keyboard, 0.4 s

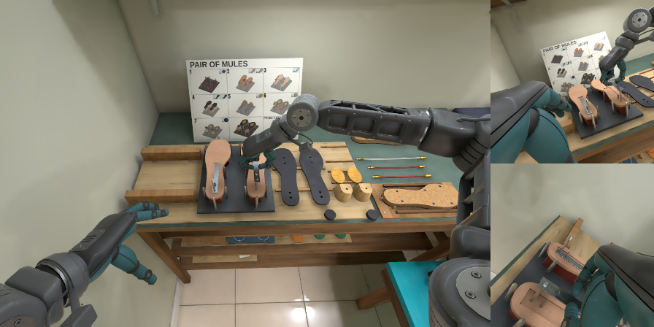R 30 520 413, -2 100 1, -100 -1 -2, 4, tips 17 32 107, 18 59 109, 6 44 64, -10 43 57. L -166 415 151, 37 91 18, 2 18 -98, 96, tips 15 12 123, 21 -106 124, 4 -106 125, -13 -107 122. Head -46 50. Camera 1521, 0 77 64, 100 0 0

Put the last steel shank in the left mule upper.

R> d1 f20 i1 j1 x4
